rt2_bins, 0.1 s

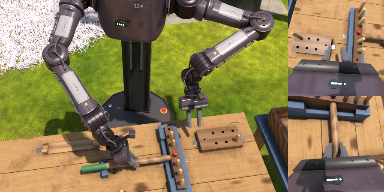R 612 76 42, 8 58 -81, 94 24 26, 23. L 450 304 114, 57 17 -80, 28 -96 0, 30. Camera 1174 151 1250, -60 -5 -80, -10 99 1

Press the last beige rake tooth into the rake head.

0 128 128 128 128 128 128 255 126 146 127 128 128 128 186
